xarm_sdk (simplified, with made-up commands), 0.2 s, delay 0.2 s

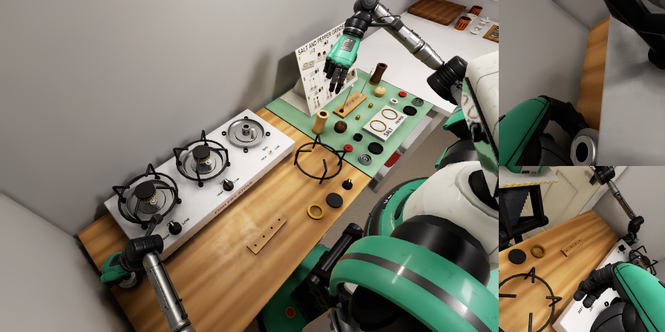R 422 -306 313, 0 0 -100, -26 97 0, 41, tips 15 19 125, 24 75 126, 7 75 126, -10 41 66, -21 39 59. L 501 507 21, -16 20 -97, -78 -62 0, 51, tips 15 -13 124, 24 -79 125, 6 -78 125, -10 -40 61, -21 -39 55. Base. Camera 152 379 790, 40 -43 -81, -71 -71 2
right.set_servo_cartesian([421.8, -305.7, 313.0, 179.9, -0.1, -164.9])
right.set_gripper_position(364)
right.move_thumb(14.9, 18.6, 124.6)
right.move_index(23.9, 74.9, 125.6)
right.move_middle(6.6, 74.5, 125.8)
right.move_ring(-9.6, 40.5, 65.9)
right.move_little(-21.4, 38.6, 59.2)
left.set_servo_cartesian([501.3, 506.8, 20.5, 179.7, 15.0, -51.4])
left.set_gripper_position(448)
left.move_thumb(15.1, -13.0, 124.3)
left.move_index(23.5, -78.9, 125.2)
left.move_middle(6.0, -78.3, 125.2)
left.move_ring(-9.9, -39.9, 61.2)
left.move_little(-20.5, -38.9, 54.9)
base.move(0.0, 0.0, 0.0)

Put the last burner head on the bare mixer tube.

right.set_gripper_position(366)
right.move_thumb(14.9, 19.0, 124.5)
right.move_index(23.9, 74.1, 125.6)
right.move_middle(6.6, 74.6, 125.8)
right.move_ring(-9.6, 40.5, 66.0)
right.move_little(-21.1, 38.6, 58.5)
left.set_servo_cartesian([501.5, 506.5, 61.1, 179.7, 15.0, -51.4])
left.set_gripper_position(318)
left.move_thumb(16.1, -36.7, 120.4)
left.move_index(22.4, -66.2, 123.2)
left.move_middle(6.0, -65.6, 122.2)
left.move_ring(-9.9, -40.9, 58.2)
left.move_little(-20.5, -38.9, 52.9)
base.move(0.0, 0.1, 0.0)
